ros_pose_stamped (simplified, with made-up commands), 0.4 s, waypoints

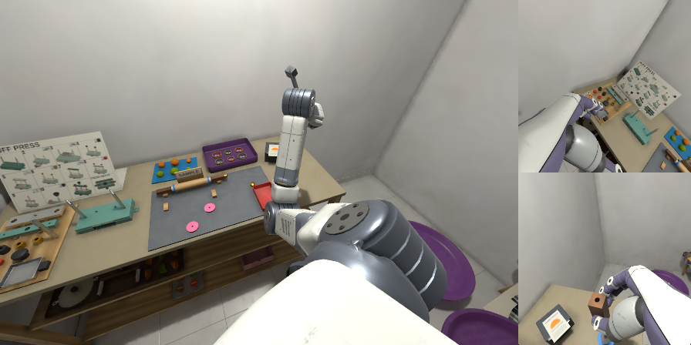R 412 -646 400, 58 -34 -74, -49 -87 1, 17, tips 16 28 124, 24 60 126, 7 61 125, -10 43 56, -22 42 51. L 541 297 466, 39 -71 -58, -79 -58 18, 96, tips 15 12 123, 21 -106 124, 4 -106 125, -13 -107 122, -28 -104 102. Base. Head -49 42. Camera 105 -63 724, 49 -56 -67, -75 -66 0
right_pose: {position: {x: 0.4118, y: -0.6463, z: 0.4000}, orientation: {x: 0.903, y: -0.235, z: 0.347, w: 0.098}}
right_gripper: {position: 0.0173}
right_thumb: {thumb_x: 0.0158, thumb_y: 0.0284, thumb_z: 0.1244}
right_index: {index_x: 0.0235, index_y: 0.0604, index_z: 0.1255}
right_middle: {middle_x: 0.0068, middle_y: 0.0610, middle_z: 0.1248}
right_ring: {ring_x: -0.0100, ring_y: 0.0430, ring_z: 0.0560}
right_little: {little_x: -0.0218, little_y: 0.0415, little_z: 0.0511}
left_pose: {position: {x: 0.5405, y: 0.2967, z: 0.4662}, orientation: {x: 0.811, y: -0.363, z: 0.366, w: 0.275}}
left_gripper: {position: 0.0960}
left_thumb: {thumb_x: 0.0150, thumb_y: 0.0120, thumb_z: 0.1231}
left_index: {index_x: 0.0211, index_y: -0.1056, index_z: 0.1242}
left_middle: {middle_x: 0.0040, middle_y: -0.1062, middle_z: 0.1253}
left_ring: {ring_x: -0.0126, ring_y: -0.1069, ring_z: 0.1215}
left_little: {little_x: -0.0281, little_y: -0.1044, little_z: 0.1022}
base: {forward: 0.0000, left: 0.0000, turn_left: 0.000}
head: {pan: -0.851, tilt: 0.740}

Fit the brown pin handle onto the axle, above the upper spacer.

right_pose: {position: {x: 0.4156, y: -0.6485, z: 0.3869}, orientation: {x: 0.904, y: -0.233, z: 0.346, w: 0.092}}
right_gripper: {position: 0.0030}
right_thumb: {thumb_x: 0.0178, thumb_y: 0.0426, thumb_z: 0.1208}
right_index: {index_x: 0.0222, index_y: 0.0524, index_z: 0.1228}
right_middle: {middle_x: 0.0063, middle_y: 0.0554, middle_z: 0.1227}
right_ring: {ring_x: -0.0101, ring_y: 0.0432, ring_z: 0.0558}
right_little: {little_x: -0.0212, little_y: 0.0407, little_z: 0.0517}
left_pose: {position: {x: 0.5402, y: 0.2966, z: 0.4664}, orientation: {x: 0.811, y: -0.363, z: 0.366, w: 0.275}}
head: {pan: -0.843, tilt: 0.738}
